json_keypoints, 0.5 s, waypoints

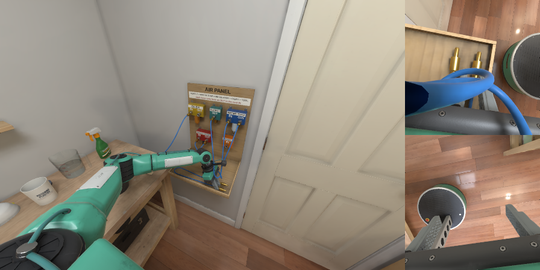R 370 -443 306, 0 0 -100, 0 -100 0, 110. L 628 183 19, 1 -42 -91, -100 -1 0, 19. Base. Head 26 32. Camera 136 39 669, 77 37 -53, 43 -90 0
{"right": {"points": [370.6, -443.2, 425.6, 370.3, -378.1, 305.7, 370.3, -508.1, 305.6]}, "left": {"points": [627.0, 232.9, 128.3, 608.2, 182.3, 19.3, 647.6, 182.8, 19.4]}, "base": [0.0, 0.0, 0.000], "head": [0.446, 0.550]}

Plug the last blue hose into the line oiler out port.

{"right": {"points": [370.3, -443.6, 425.5, 370.0, -378.6, 305.5, 370.0, -508.6, 305.4]}, "left": {"points": [625.7, 229.7, 122.5, 607.3, 179.6, 13.3, 646.7, 180.3, 13.4]}}
